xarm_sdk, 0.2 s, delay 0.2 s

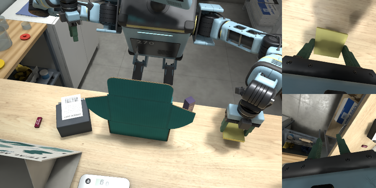R 296 -354 182, 14 -1 -99, 79 61 11, 40. L 598 353 62, 0 0 -100, 5 100 0, 75. Base. Camera 1080 55 765, -65 -8 -76, -15 99 3
right.set_servo_cartesian([296.3, -354.2, 181.6, 173.8, 5.5, 126.9])
right.set_gripper_position(313)
left.set_servo_cartesian([597.8, 352.8, 61.5, -179.9, 0.3, 177.3])
left.set_gripper_position(581)
base.move(0.0, 0.0, 0.0)

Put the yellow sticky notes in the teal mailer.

right.set_servo_cartesian([296.4, -354.7, 181.5, 173.8, 5.5, 126.9])
left.set_servo_cartesian([591.6, 270.4, 121.6, -179.6, 0.1, 177.8])
left.set_gripper_position(546)
base.move(0.0, -0.1, 0.0)
